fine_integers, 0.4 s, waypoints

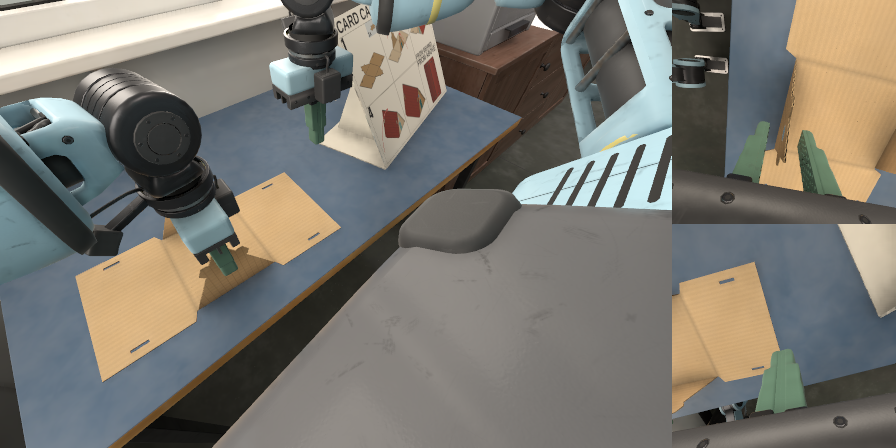R 497 -338 147, 0 1 -100, -17 -99 -1, 0. L 453 -100 89, -1 0 -100, 99 -16 -1, 30. Base. Camera 193 -56 429, 42 -46 -79, -74 -67 0
49655,-33848,14743,-31249,2632,-38,0,45285,-10026,8869,-23818,-20358,57,3038,0,0,0

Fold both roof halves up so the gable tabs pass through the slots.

49733,-33790,13171,-31251,2633,-34,38,45676,-9488,14420,-24229,-19908,0,38,14,2,1
